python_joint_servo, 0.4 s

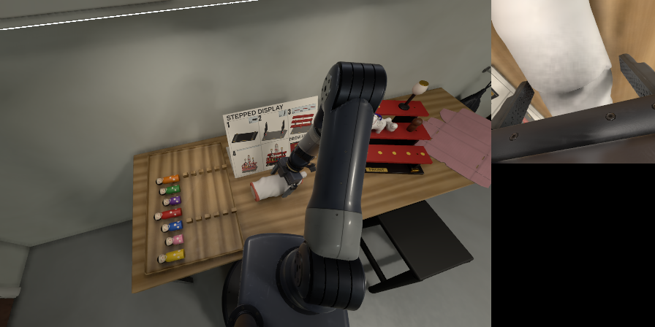R joints 2 60 98 31 36 -145, 425 57 45, -15 31 -94, -90 -43 1, 110. Torso joints 573. Base. Head 6 57. Camera 11 161 825, 54 6 -84, 10 -99 0
arm.servo_j([0.030, 1.042, 1.712, 0.539, 0.629, -2.523])
arm.gripper.move(0.110)
torso.move(0.573)
base.move(0.000, 0.000, 0.000)
head.move(0.105, 0.995)

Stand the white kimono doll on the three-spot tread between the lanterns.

arm.servo_j([0.020, 1.076, 1.708, 0.568, 0.600, -2.546])
